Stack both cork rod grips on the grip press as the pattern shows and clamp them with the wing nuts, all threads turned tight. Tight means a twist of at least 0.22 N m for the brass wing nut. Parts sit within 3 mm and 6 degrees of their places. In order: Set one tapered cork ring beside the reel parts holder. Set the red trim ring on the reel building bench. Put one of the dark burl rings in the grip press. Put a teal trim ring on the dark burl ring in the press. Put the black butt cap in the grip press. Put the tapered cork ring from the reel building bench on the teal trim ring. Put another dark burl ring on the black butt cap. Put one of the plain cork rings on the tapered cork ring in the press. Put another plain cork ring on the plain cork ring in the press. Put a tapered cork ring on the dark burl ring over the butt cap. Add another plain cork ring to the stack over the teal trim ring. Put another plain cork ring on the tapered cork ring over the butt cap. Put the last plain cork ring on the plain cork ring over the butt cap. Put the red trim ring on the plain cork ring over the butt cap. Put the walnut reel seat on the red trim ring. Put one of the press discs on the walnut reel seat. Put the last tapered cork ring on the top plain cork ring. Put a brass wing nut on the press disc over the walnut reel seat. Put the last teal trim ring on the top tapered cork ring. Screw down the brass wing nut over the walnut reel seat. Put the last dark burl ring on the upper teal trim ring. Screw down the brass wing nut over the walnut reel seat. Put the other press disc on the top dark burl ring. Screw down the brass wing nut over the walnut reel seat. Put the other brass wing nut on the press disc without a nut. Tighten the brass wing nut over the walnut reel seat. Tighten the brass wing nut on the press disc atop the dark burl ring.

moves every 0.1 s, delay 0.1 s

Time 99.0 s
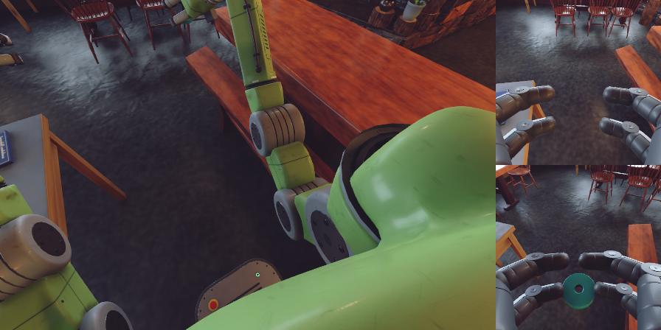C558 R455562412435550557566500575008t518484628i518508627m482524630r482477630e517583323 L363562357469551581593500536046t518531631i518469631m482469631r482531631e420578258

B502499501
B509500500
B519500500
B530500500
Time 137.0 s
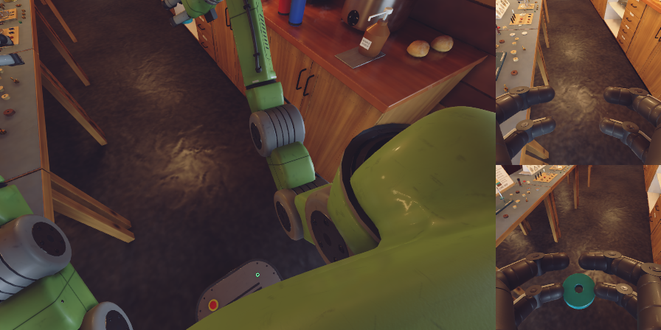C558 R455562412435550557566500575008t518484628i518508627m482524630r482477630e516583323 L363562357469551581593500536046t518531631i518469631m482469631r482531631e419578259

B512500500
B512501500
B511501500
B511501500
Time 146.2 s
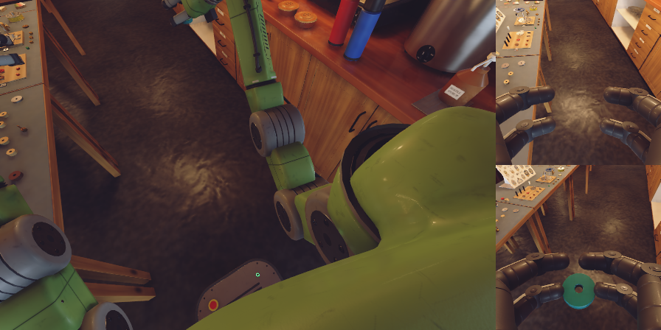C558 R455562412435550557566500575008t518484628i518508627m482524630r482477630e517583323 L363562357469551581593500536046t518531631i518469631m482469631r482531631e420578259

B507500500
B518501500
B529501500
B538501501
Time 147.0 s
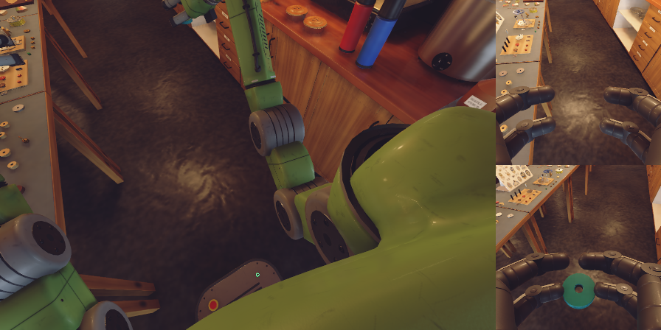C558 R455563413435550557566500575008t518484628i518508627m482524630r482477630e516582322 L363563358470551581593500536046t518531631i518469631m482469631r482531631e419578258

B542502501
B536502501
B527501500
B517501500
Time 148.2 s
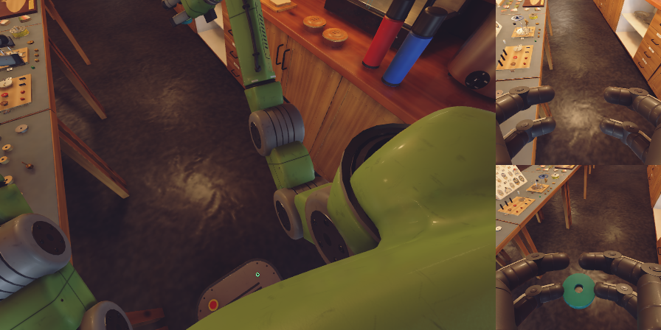C558 R455562413435550557566500575008t518484628i518508627m482524630r482477630e516582323 L362562358469551581593500536046t518531631i518469631m482469631r482531631e419578259

B543500499
B536500499
B528500500
B518500500
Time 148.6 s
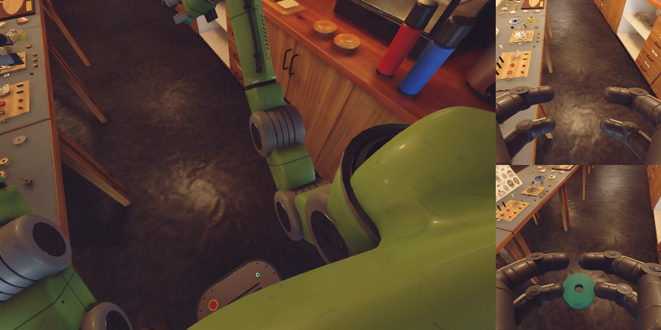C558 R455563412435550557566500575008t518484628i518508627m482524630r482477630e517583322 L363562357469551581593500536046t518531631i518469631m482469631r482531631e420578258

hold
hold
B500500500
B501500500
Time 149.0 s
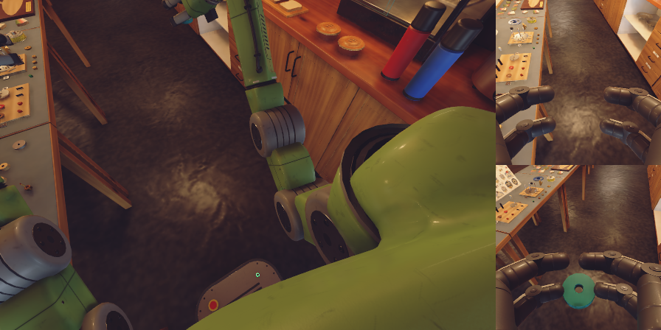C558 R456563411435550557566500575008t518484628i518508627m482524630r482477630e517583321 L363562357470551581593500536046t518531631i518469631m482469631r482531631e420578257

B503500500
B504500500
B504500500
B504500500
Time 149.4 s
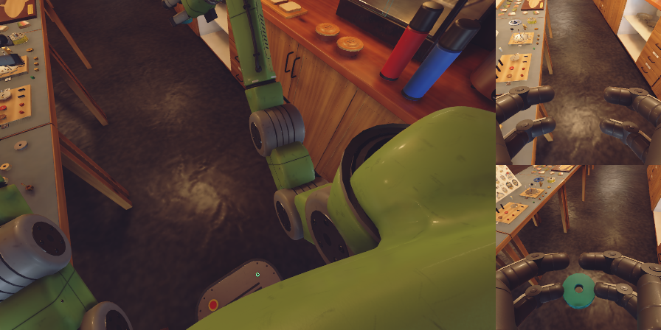C558 R455562412435550557566500575008t518484628i518508627m482524630r482477630e516582323 L363562358469551581593500536046t518531631i518469631m482469631r482531631e419578259

B505500500
B506500500
B506500500
B507500500
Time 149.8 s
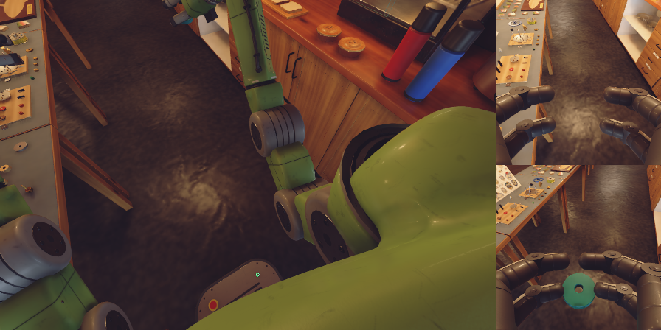C558 R455562412435550557566500575008t518484628i518508627m482524630r482477630e516583323 L363562357469550581593500536046t518531631i518469631m482469631r482531631e419578259

B507500500
B508500500
B508500500
B509500500
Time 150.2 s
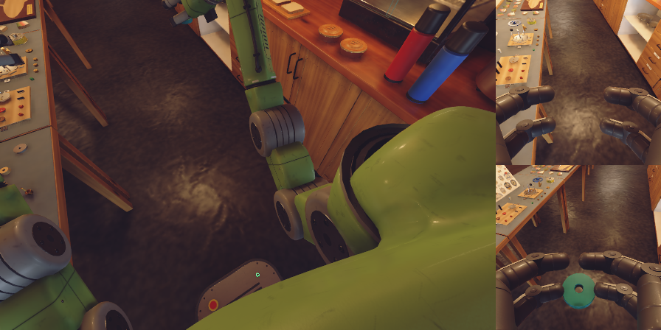C558 R455562412435550557566500575008t518484628i518508627m482524630r482477630e517582323 L363562357469551581593500536046t518531631i518469631m482469631r482531631e420578258

B509500500
B510500500
B510500500
B510500500
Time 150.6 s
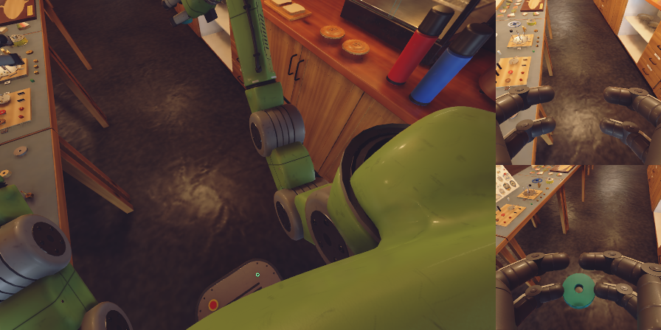C558 R455562412435550557566500575008t518484628i518508627m482524630r482477630e516583323 L363562357469551581593500536046t518531631i518469631m482469631r482531631e419578259

B511500500
B511500500
B511500500
B511500500
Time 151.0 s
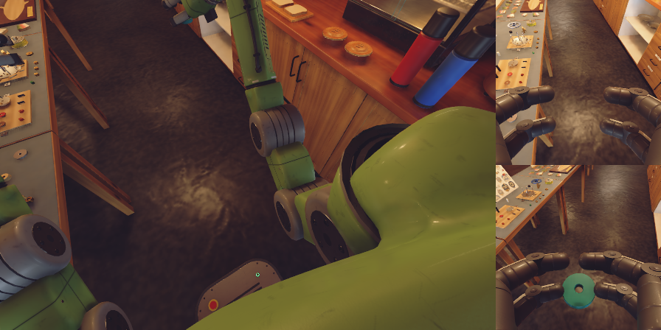C558 R455562412435550557566500575008t518484628i518508627m482524630r482477630e516583323 L363562357469550581593500536046t518531631i518469631m482469631r482531631e419578259

B512500500
B512500500
B512500500
B512500500
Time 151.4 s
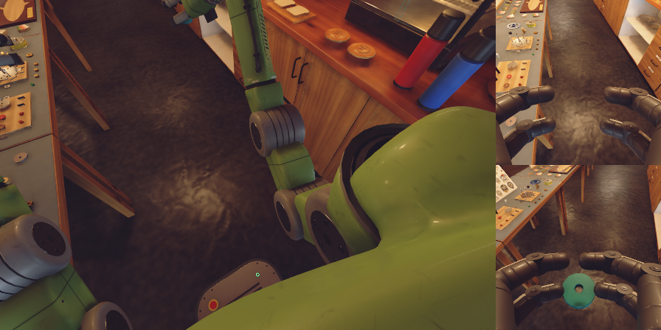C558 R455562412435550557566500575008t518484628i518508627m482524630r482477630e516583323 L363562357469551581593500536046t518531631i518469631m482469631r482531631e419578259

B512500500
B511500500
B511500500
B511500500
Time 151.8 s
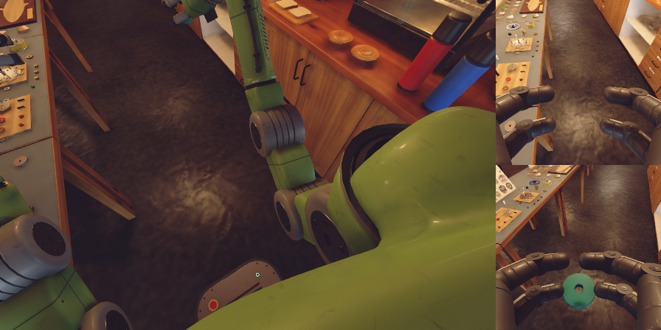C558 R455562412435550557566500575008t518484628i518508627m482524630r482477630e517583323 L363562357469551581593500536046t518531631i518469631m482469631r482531631e420578258

B512500500
B511500500
B511500500
B510500500
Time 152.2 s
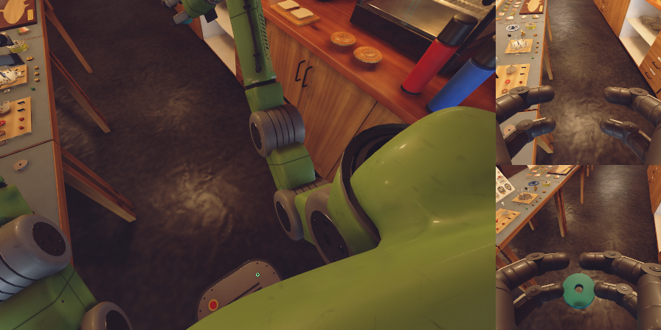C558 R455562412435550557566500575008t518484628i518508627m482524630r482477630e516582323 L363562357469551581593500536046t518531631i518469631m482469631r482531631e419578259

B511500500
B510500500
B510500500
B509500500
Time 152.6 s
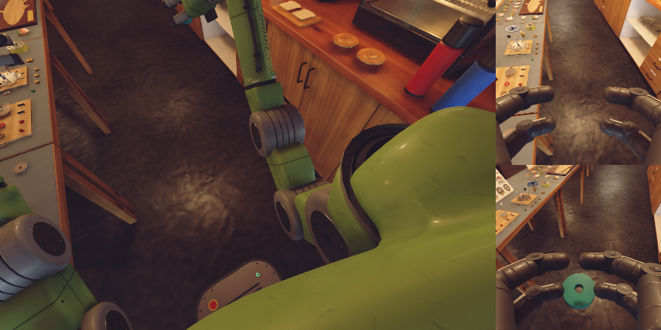C558 R455562412435550557566500575008t518484628i518508627m482524630r482477630e516583323 L363562357469551581593500536046t518531631i518469631m482469631r482531631e419578259

B509500500
B508500500
B507500500
B507500500
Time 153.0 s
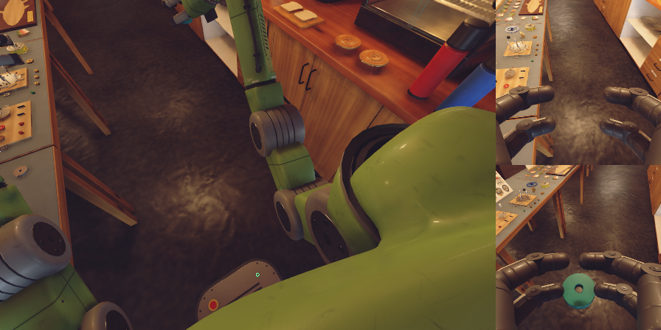C558 R455562412435550557566500575008t518484628i518508627m482524630r482477630e517583323 L363562357469551581593500536046t518531631i518469631m482469631r482531631e420578258

B507500500
B506500500
B505500500
B505500500
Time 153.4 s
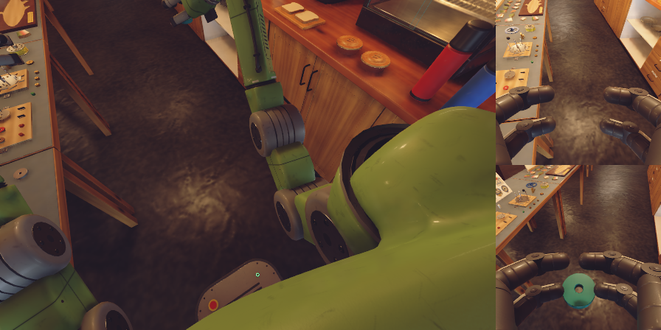C558 R455562412435550557566500575008t518484628i518508627m482524630r482477630e516583323 L363562357469551581593500536046t518531631i518469631m482469631r482531631e419578258

B505500500
B504500500
hold
B502500500
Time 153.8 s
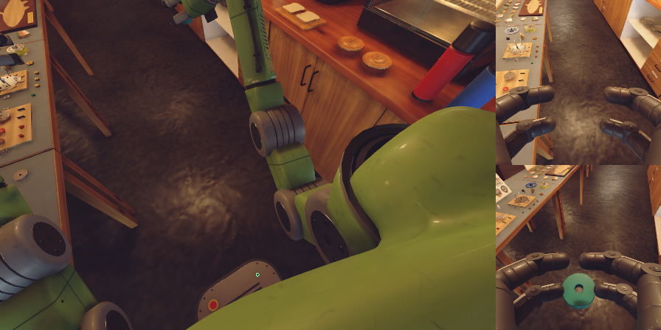C558 R455562412435550557566500575008t518484628i518508627m482524630r482477630e517583323 L363562357469551581593500536046t518531631i518469631m482469631r482531631e419578258

hold
hold
B502500500
B509500500
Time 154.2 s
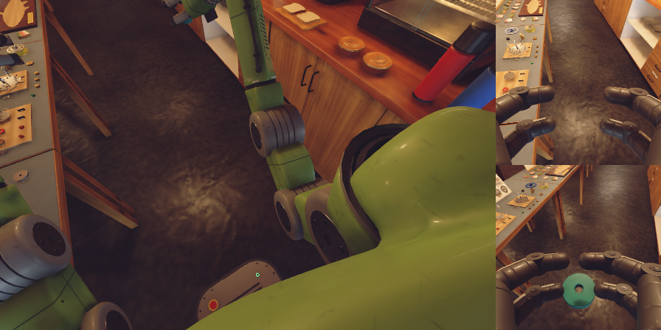C558 R455562412435550557566500575008t518484628i518508627m482524630r482477630e517583323 L363562357469551581593500536046t518531631i518469631m482469631r482531631e419578258

B519500500
B530500500
B539500500
B545500500
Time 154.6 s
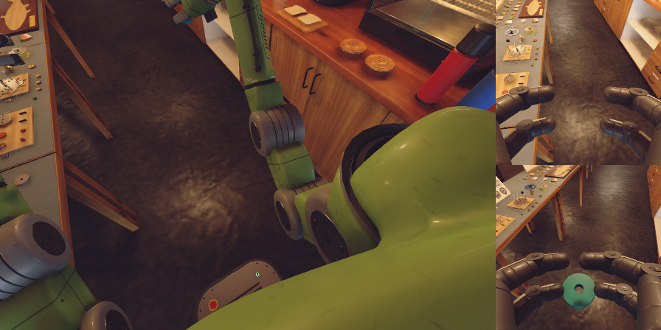C558 R455562413435550557566500575008t518484628i518508627m482524630r482477630e515583325 L362561358469550581593500536046t518531631i518469631m482469631r482531631e418578261

B548500500
B547500500
B544500500
B538500499
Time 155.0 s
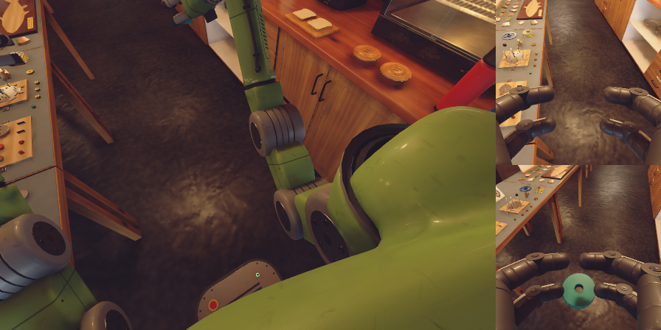C558 R455563412435550557566500575008t518484628i518508627m482524630r482477630e517582322 L363563357470551581593500536046t518531631i518469631m482469631r482531631e420578258

B530500499
B521500500
hold
hold
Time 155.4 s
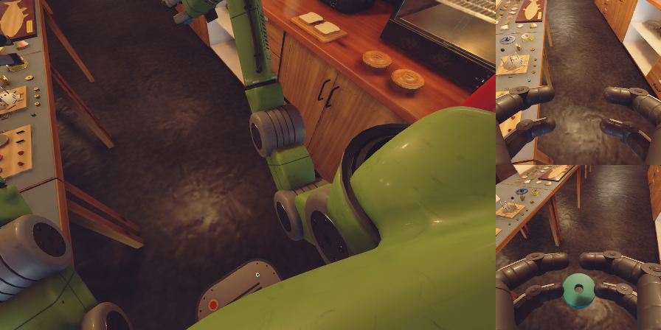C558 R456563412435550557566500575008t518484628i518508627m482524630r482477630e517582321 L363562357470551581593500536046t518531631i518469631m482469631r482531631e420578257

B500500500
hold
B502500500
B503500500
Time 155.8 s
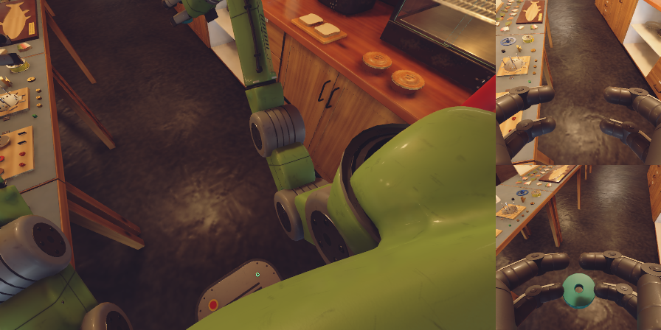C558 R455561412435550557566500575008t518484628i518508627m482524630r482477630e516583323 L363561357469550581593500536046t518531631i518469631m482469631r482531631e419578259

B505500500
B505500500
B505500500
B505500500
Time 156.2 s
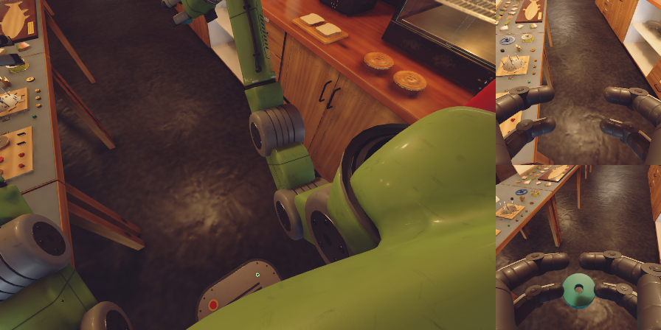C558 R455562412435550557566500575008t518484628i518508627m482524630r482477630e517582322 L363562357470551581593500536046t518531631i518469631m482469631r482531631e420578258

B506500500
B506500500
B507500500
B508500500
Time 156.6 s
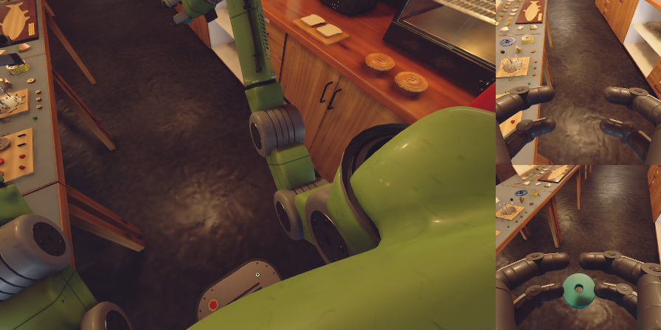C558 R455562412435550557566500575008t518484628i518508627m482524630r482477630e516583323 L363562357469550581593500536046t518531631i518469631m482469631r482531631e419578259

B509500500
B509500500
B509500500
B509500500
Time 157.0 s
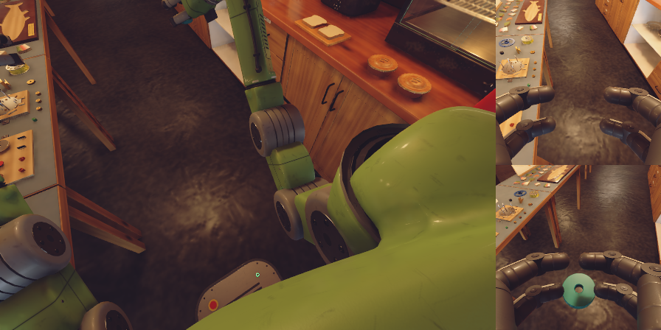C558 R455562412435550557566500575008t518484628i518508627m482524630r482477630e516583323 L363562357469551581593500536046t518531631i518469631m482469631r482531631e419578258

B510500500
B510500500
B511500500
B511500500
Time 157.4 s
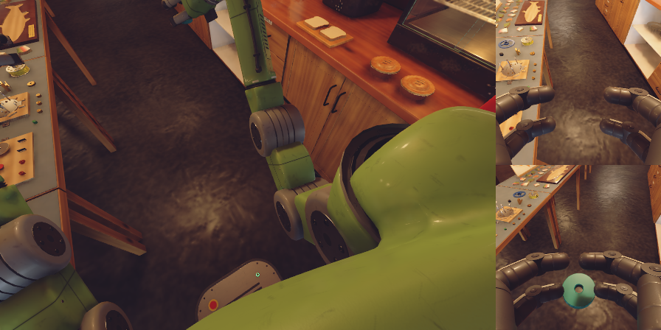C558 R455562412435550557566500575008t518484628i518508627m482524630r482477630e516583323 L363562357469550581593500536046t518531631i518469631m482469631r482531631e419578259

B511500500
B511500500
B511500499
B512500499
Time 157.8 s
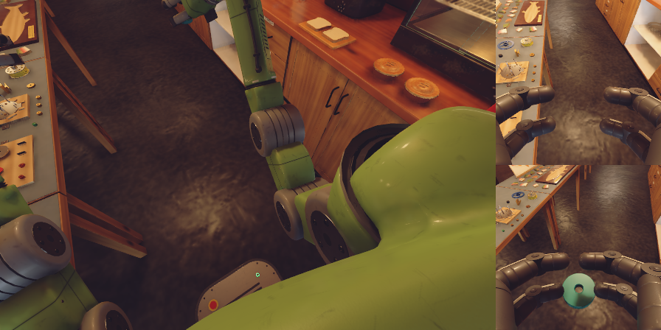C558 R455562412435550557566500575008t518484628i518508627m482524630r482477630e516583323 L363562357469551581593500536046t518531631i518469631m482469631r482531631e419578259

B512500500
B512500501
B511500500
B512500500
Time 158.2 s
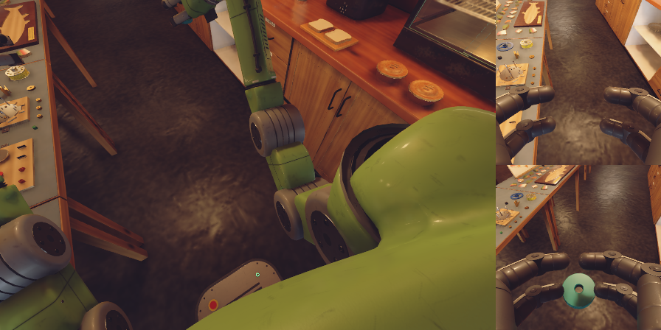C558 R455562412435550557566500575008t518484628i518508627m482524630r482477630e516583323 L363562357469551581593500536046t518531631i518469631m482469631r482531631e419578258

B512500500
B512500500
B511500500
B511500500
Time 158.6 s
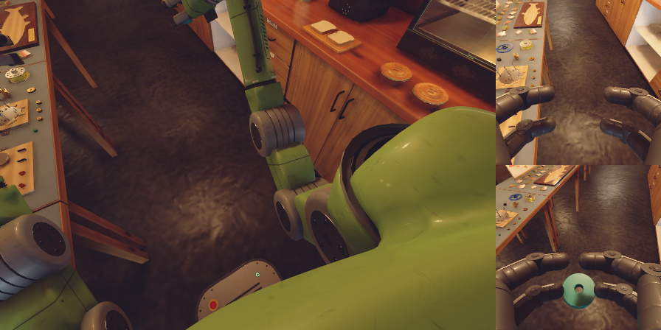C558 R455562412435550557566500575008t518484628i518508627m482524630r482477630e516583323 L363562357469551581593500536046t518531631i518469631m482469631r482531631e419578259

B511500500
B511500500
B510500500
B510500500
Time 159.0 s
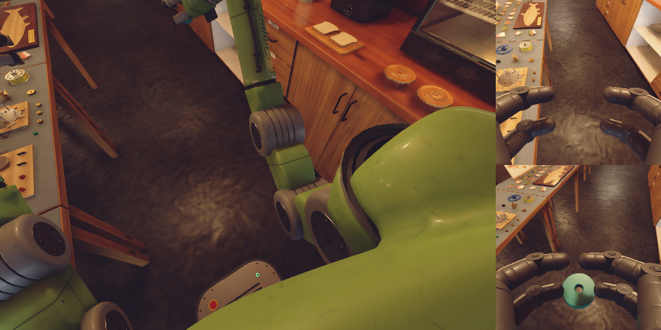C558 R455562412435550557566500575008t518484628i518508627m482524630r482477630e516583323 L363562357469551581593500536046t518531631i518469631m482469631r482531631e419578259

B510500500
B509500500
B508500500
B508500500
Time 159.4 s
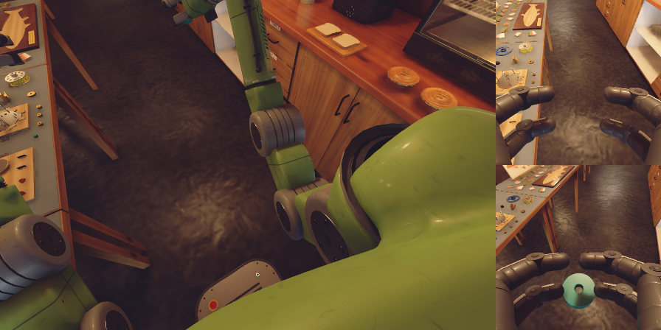C558 R455562412435550557566500575008t518484628i518508627m482524630r482477630e517583323 L363562357469551581593500536046t518531631i518469631m482469631r482531631e420578258

B508500500
B508500500
B507500500
B506500500
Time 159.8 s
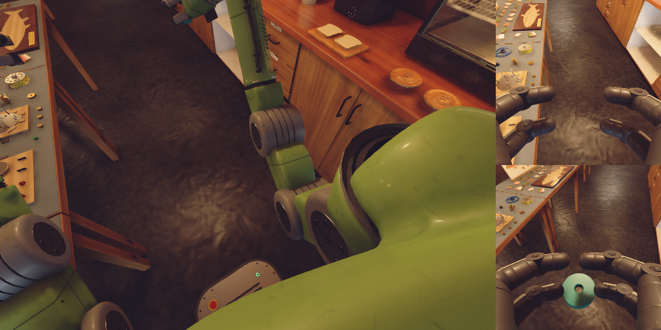C558 R455562412435550557566500575008t518484628i518508627m482524630r482477630e516583323 L363562357469551581593500536046t518531631i518469631m482469631r482531631e419578259

B506500500
B505500500
B504500500
B503500500
